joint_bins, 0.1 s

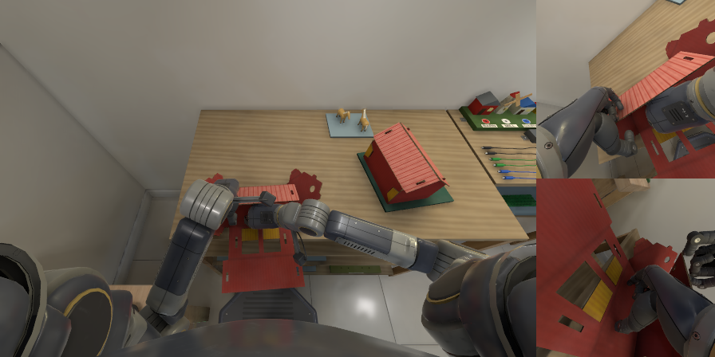R joints 57 38 -120 106 29 -39 -35, 353 23 863, 46 6 -88, -8 100 3, 52, tips 6 1 124, 11 93 126, 6 43 73, -10 41 64, -22 39 59. L joints 6 1 -39 129 -18 -103 29, 339 91 970, -11 -1 -99, -99 -7 11, 28, tips 16 -17 107, 16 -76 108, 6 -44 74, -10 -40 66, -22 -39 60. Torso joints 662. Base. Head 0 58. Camera 95 -1 1510, 53 0 -85, 0 -100 0

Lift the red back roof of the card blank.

128 128 128 128 128 128 128 146 128 128 128 128 128 128 128 128 128 128 128 128 128 128 128 127 143 131 125 137 119 130 70 128 128 128 128 128 128 128 128 128 128 128 128 128 128 128 128 128 128 128 128 128
